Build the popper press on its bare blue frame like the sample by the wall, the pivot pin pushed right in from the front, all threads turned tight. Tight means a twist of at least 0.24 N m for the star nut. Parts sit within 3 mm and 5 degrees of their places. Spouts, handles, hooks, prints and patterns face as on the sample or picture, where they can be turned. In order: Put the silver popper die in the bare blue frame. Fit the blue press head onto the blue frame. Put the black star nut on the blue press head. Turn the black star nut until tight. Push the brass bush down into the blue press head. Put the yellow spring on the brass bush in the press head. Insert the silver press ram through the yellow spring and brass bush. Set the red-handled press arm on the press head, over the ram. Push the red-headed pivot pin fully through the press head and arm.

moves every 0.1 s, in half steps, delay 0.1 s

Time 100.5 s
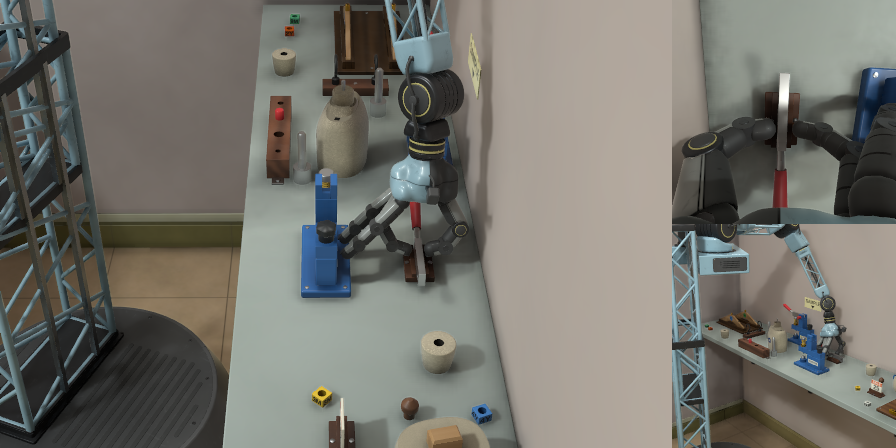C538 R540777587497596473400496500020t500477658i530622659m500521660r470625657e509612655

Rt500505500m500495500
Rm500495500
Rt500504500m500495500
Rt500498500m500495500
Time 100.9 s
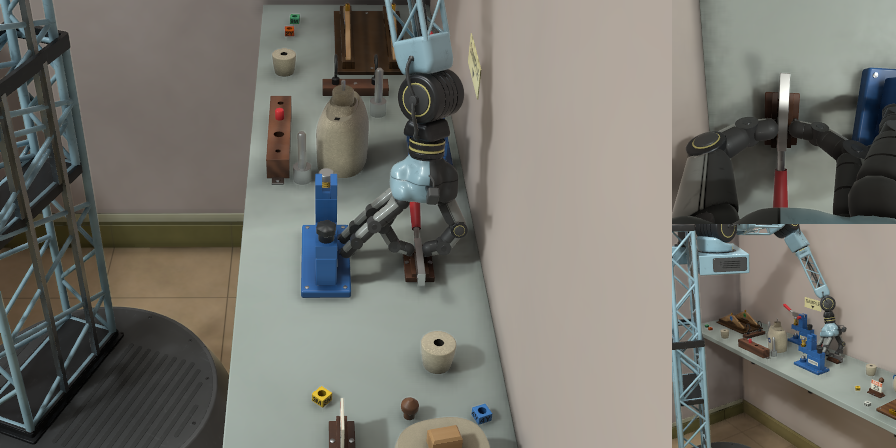C538 R540777587497596473400496500011t500481658i530624657m500516660r470625657e509612655

Rm500495500
Rt500502499i500498501m500496498r500498502
Rt500507497i500493506m500493495r500493506
Rt500510495i500492506m500489492
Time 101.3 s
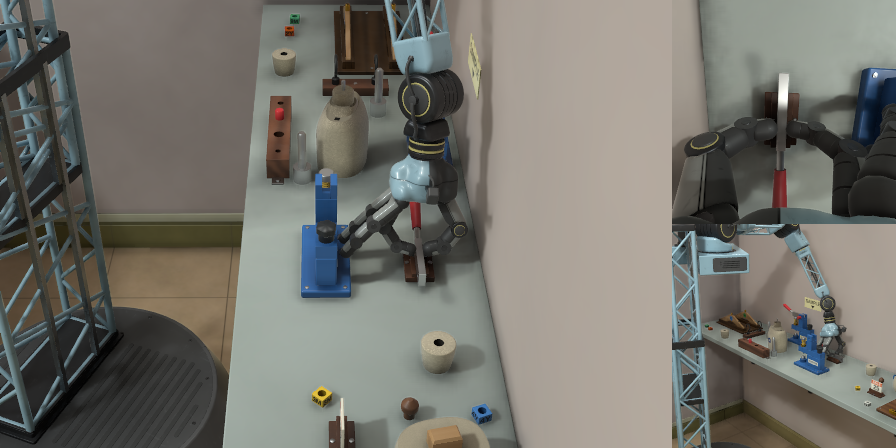C538 R540777587497596473400496500009t500480658i530623658m500512660r470624658e509612655

R500500500500502500500t500508496i500492506r500492506
Rt500509496i500492506m500488494r500492506
Ri500492505r500492506
R500496500i500492505r500492505
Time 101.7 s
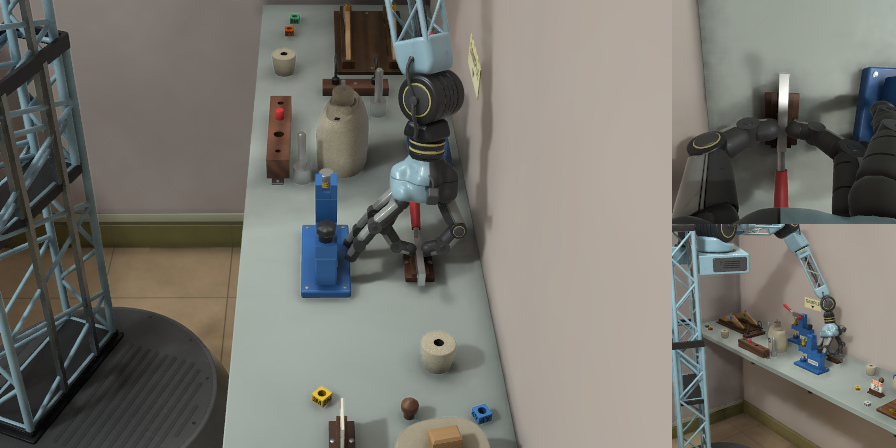C538 R540777587496596473400496501006t500483657i530613666m500512660r470614666e509612656

R500482500t500508496i500492505m500488493r500492505
R500464500i500493504r500492505
R500442500i500493504r500492505
R501424502i500493504r500493504
